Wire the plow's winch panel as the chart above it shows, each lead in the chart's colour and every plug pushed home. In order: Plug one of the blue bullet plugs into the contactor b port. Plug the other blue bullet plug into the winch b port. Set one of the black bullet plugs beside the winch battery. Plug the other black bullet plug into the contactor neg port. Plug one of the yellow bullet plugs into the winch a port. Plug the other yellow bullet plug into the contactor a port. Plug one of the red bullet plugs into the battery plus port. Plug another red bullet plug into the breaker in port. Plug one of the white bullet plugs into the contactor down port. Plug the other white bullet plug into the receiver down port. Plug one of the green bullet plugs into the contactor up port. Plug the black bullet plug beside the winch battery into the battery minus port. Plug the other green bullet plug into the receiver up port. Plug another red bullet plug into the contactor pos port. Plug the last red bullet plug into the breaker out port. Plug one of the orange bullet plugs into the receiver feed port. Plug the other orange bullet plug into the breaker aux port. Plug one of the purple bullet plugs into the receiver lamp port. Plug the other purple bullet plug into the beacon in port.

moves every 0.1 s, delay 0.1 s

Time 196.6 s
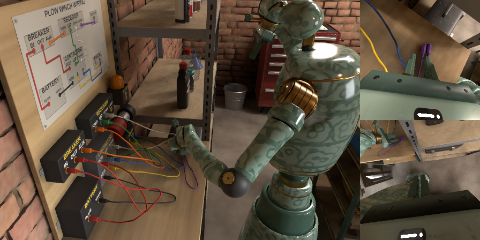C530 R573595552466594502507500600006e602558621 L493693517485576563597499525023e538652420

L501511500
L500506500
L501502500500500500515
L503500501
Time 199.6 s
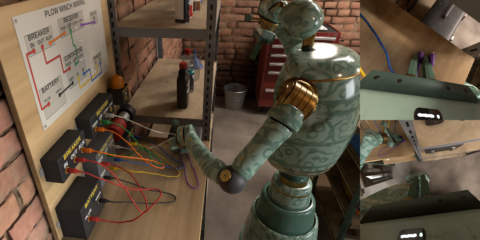C530 R573595552466594502507500600006e602558621 L493695525484576563597500525013e537655427

L496462503500491500500
L491453508500485500500
L488452509500483500500
L486451508500482500500e484492520
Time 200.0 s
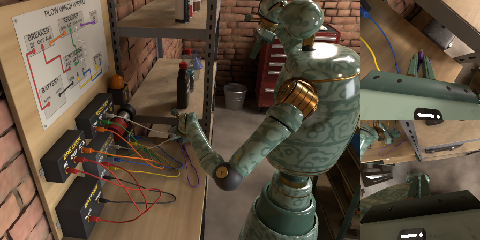C530 R573595552466594502507500600006e602558621 L490678527474576559591500541013e531651430

L483453503500482500500
L480455498500482500500
L476456492500482500500
L473458488500482500500
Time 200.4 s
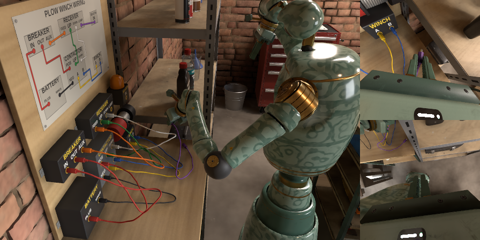C530 R573595552466594502507500600006e602558621 L482657527459577550577500564013e523644438

L471458486500481500500
L471458485500482500500
L471459483500482500500
L471463481500482500500
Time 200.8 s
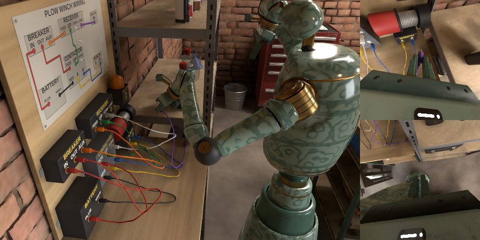C530 R573595552466594502507500600006e602558621 L469639521447577536557500583013e516633443

L470471476500482500500
L469478470500482501500
L468486465500481501500
L467494464500483500500
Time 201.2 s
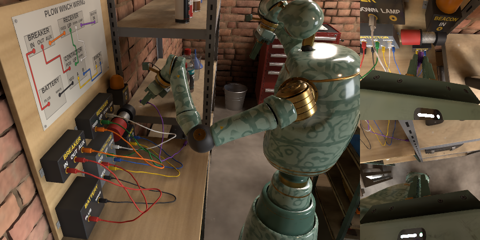C530 R573595552466594502507500600006e602558621 L455627510439577520532500595013e512625443

L467501472500487500500
L470506485500493501500
L473509495500497501500
L479509501
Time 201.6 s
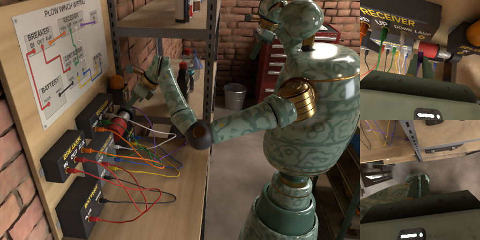C530 R573595552466594502507500600006e602558621 L441629499437577510515500599013e511623443

L488505503
hold
L501500501
hold
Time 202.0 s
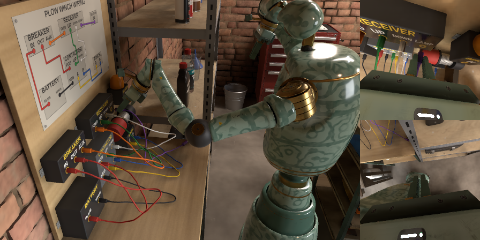C530 R573595552466594502507500600006e602558621 L437631500437577510515500599013e511623445

hold
hold
hold
hold
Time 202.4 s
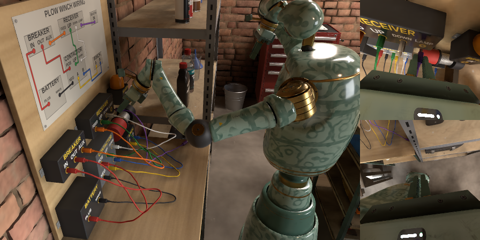C530 R573595552466594502507500600006e602558621 L437631500437577510515500599013e511623445

hold
hold
L496499501501500506500
L491499502501500511500
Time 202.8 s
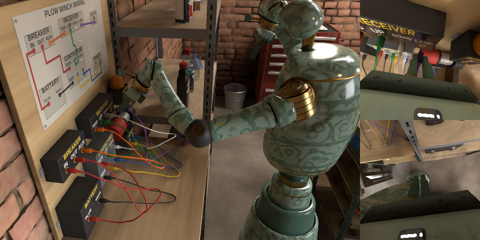C530 R573595552466594502507500600006e602558621 L436631500434574510515500599013e512623444

L491499501501500508500
L492499500
L492499501
L490499501
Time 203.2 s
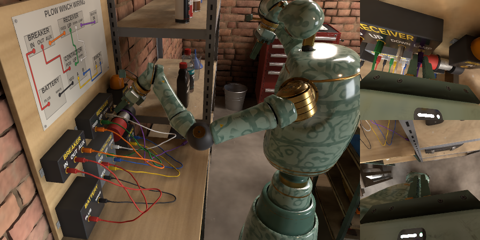C530 R574595552465594502507500600006e602558621 L433631501430570511515500599013e512624444

L487499501
L486500501
L489500501
hold
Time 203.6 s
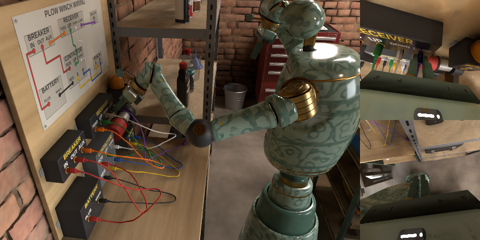C530 R574595552465594502507500600006e602558621 L432630501430571511515500599013e512623446

hold
hold
L496500500
L501500499
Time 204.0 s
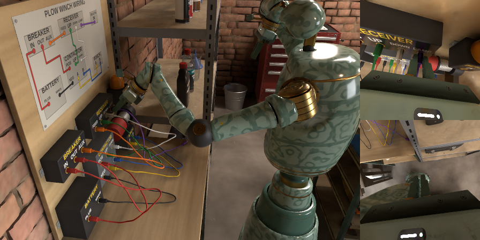C530 R573595552466594502507500600006e602558621 L432631501430570511515500599013e512623445

hold
L501500500500500501510
hold
hold
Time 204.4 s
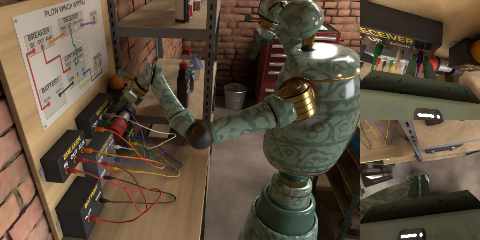C530 R573595552466594502507500600006e602558621 L432631501429569511515500599023e512624444

hold
L503498499500500500505
L511491498500500499500
L520485498
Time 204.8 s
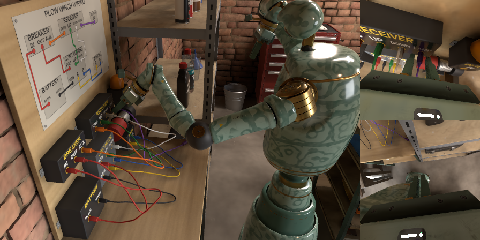C530 R573595552466594502507500600006e602558621 L434629501429570511515500599028e512624444

L525485501499502499500
L528488505499505498500
L527496512499511498500
L525503519498516498500
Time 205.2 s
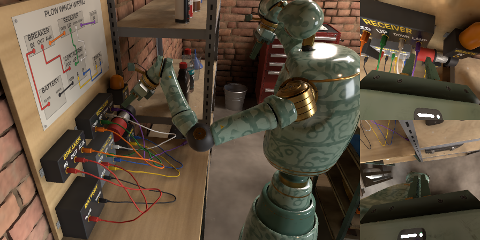C530 R573595552466594502507500600006e602558621 L446625504432571518527501596028e513625441

L524507522497519499500
L525508523498519499500
L525509523498519498500
L525509523498519498500
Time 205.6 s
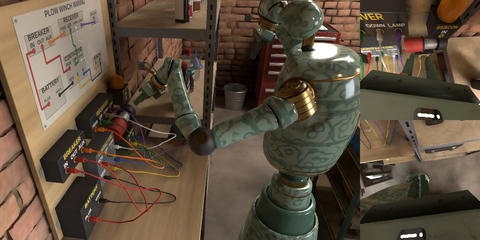C530 R573595552466594502507500600006e602558621 L456628513440573532550503586028e514628440

L525510523498519499500
L525512522498519499500
L524513519498519499500
L524515518497519499500
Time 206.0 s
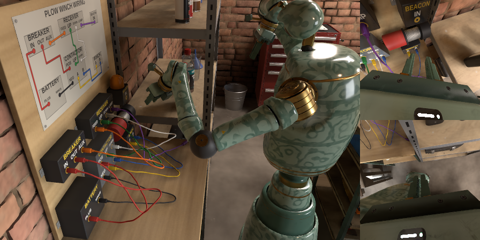C530 R573595552466594502507500600006e602558621 L468634523454575547576506565028e515631440

L523516516497518499500
L523518515498518499500
L523520514498519498500
L522521512498519498500e507514503
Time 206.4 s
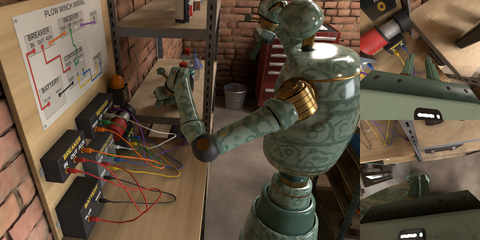C530 R573595552466594502507500600006e602558621 L478643530470578555591506541028e517635441

L523523511498519499500
L523524510498518499500
L521524509498518499500
L520525508498519499500
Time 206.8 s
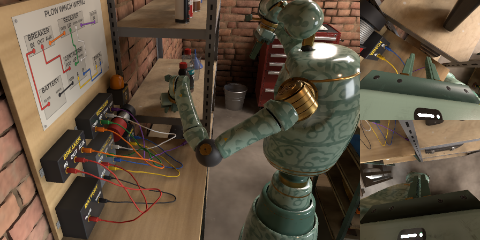C530 R573595552466594502507500600006e602558621 L487652534485580559598506517028e520641442

L519526506497519499500
L517526504497518499500
L515528503498519499500
L513528502498519499500
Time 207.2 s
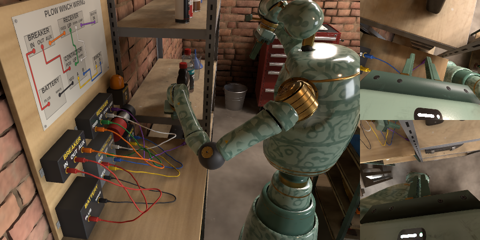C530 R573595552466594502507500600006e602558621 L494664536503582557599505488028e523645444

L511529501498518499500
L510530499498518499500e506509510
L508531497497519499500e505508512
L507531496497519499500
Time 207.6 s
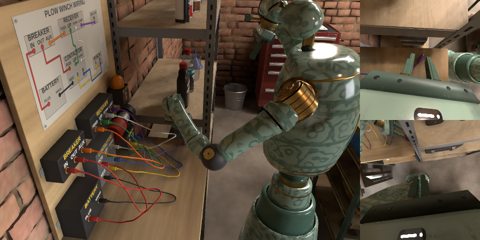C530 R573595552466594502507500600006e602558621 L499680536522584550590502457028e525648448

L506529497498517499500
L505524497498514500500
L503513498499508500500
L501504499
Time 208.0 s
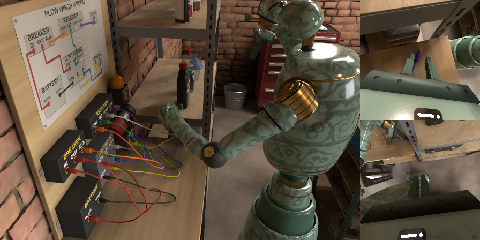C530 R573595552466594502507500600006e602558621 L501688535532584544581500442028e526649452

hold
hold
hold
L502505505500499501500
L503511510500498501500
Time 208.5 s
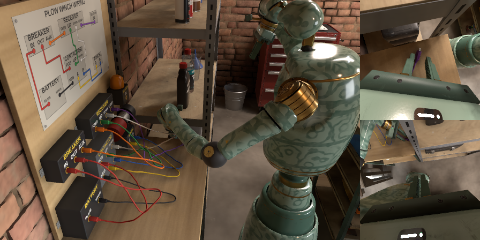C530 R573595552466594502507500600006e602558621 L501690536530585544582501442028e526650453

L503513508499498500500
L502511504
L500511500
L500510499
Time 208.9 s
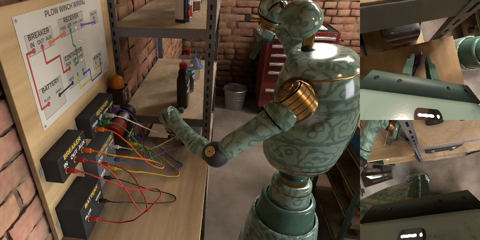C530 R573595552466594502507500600006e602558621 L501695538530585544583500444028e528652455

L500505500
L500501500
hold
L500500500500500500472
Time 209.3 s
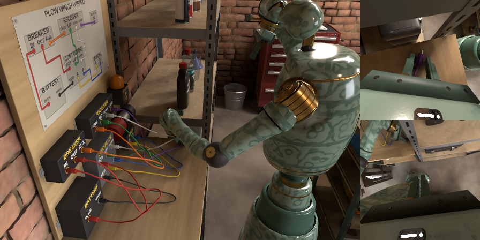C530 R573595552466594502507500600006e602558621 L501696538530585544583500444028e528652456

hold
L501499500
hold
L500498499
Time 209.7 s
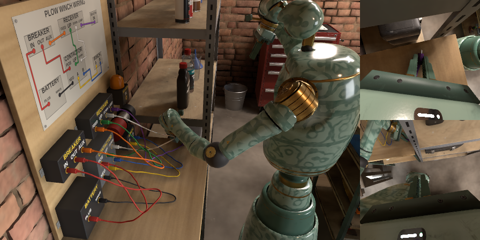C530 R573595552466594502507500600006e602558621 L501696538530585544583500444014e528652455

L498488498500499500500
L496478498500497500500
L495475499501491500500
L495476500502485500500
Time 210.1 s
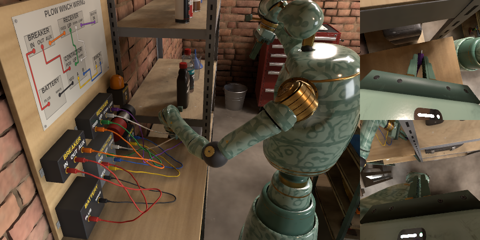C530 R573595552466594502507500600006e602558621 L500689537527585546586500449014e526650453

L495477500502483500500
L495476501501483501500
L494476501501482501500
L494477500502482500500e501499492
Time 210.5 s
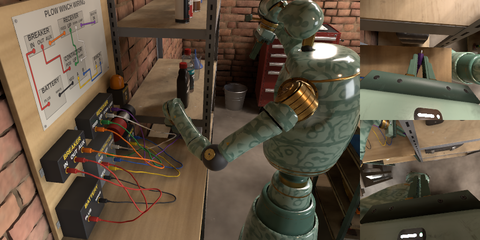C530 R573595552466594502507500600006e602558621 L497678538512584553597502474014e525649447

L493478499502482500500
L492478500502482501500
L490478500501482501500
L489479500501482501500
